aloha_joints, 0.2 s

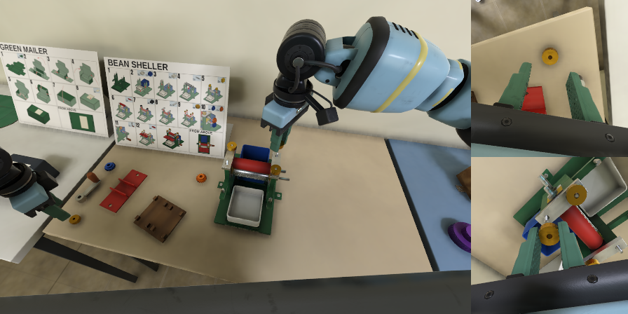R joints 113 31 -83 100 -88 97 -156, 490 -124 1010, -1 0 -100, -71 70 1, 22. L joints 108 79 -101 111 84 -75 -13, 410 437 876, 0 -1 -100, 71 71 0, 44. Torso joints 441. Base. Head -3 50. Camera 171 -4 1348, 64 -3 -77, -5 -100 0
[1.887, 1.382, -1.768, 1.935, 1.461, -1.314, -0.221, 0.40, 1.964, 0.540, -1.446, 1.743, -1.544, 1.692, -2.728, 0.20, 0.441, 0.000, 0.000, 0.000, -0.049, 0.880]

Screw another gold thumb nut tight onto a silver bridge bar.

[1.887, 1.383, -1.768, 1.935, 1.460, -1.314, -0.221, 0.40, 1.946, 0.551, -1.456, 1.752, -1.570, 1.674, -2.794, 0.00, 0.441, 0.000, 0.000, 0.000, -0.049, 0.880]
